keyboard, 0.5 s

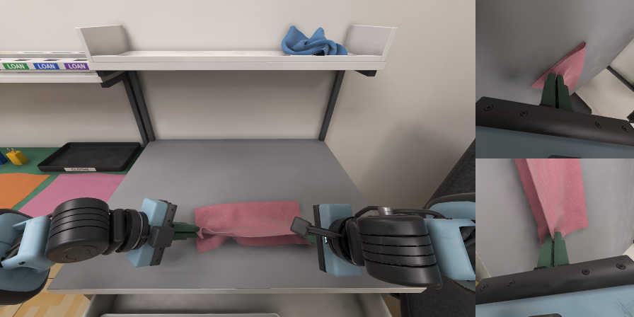R 154 389 254, -17 78 60, 0 -61 80, 2. L -103 391 261, 61 67 43, 25 -67 70, 2. Base. Head 0 36. Camera 539, 0 59 81, 100 0 0

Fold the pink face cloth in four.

R> r1 z14 L> a1 k1 z12
